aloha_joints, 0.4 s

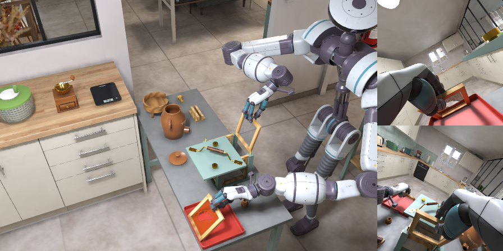R joints 81 36 -77 139 28 -103 90, 527 6 354, 25 8 -97, 97 -1 25, 6, tips 22 44 153, 34 70 155, 9 71 154. L joints 41 44 -46 90 -21 -29 81, 845 281 130, 66 -8 -75, -75 -2 -66, 11, tips 22 -41 153, 34 -72 155, 9 -72 155. Torso joints 557. Base. Camera 1320 1166 1514, -27 -70 -66, -93 37 -1
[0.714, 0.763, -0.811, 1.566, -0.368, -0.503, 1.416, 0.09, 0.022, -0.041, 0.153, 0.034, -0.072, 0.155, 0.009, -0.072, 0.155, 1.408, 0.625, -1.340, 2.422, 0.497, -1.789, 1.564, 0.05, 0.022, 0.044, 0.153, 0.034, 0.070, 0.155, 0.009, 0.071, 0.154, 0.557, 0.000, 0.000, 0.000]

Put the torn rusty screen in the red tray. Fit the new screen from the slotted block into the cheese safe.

[0.670, 0.763, -0.823, 1.562, -0.397, -0.512, 1.452, 0.30, 0.022, -0.027, 0.153, 0.034, -0.086, 0.155, 0.009, -0.086, 0.155, 1.408, 0.625, -1.340, 2.421, 0.497, -1.789, 1.564, 0.00, 0.024, 0.067, 0.145, 0.032, 0.057, 0.150, 0.008, 0.061, 0.149, 0.558, 0.000, 0.000, 0.000]
